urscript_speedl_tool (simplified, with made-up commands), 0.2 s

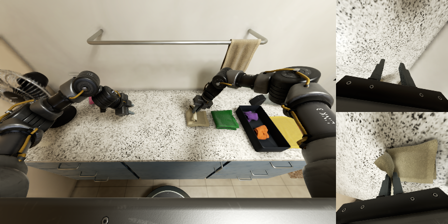R 180 577 489, -36 93 -1, 93 36 3, 8. L -215 500 441, 23 87 44, -12 -43 90, 40. Base. Head 0 50. Camera 917, 0 77 64, 100 0 0

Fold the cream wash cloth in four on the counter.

right: speedl(in_tool([0.000, 0.081, 0.003, 0.39, -0.01, 0.01]), a=5)
right: rq_move(243)
left: speedl(in_tool([0.000, 0.000, 0.000, 0.00, 0.00, 0.00]), a=5)
left: rq_move(163)
set_base([0.000, 0.000, 0.00])
set_head([0.00, 0.00])
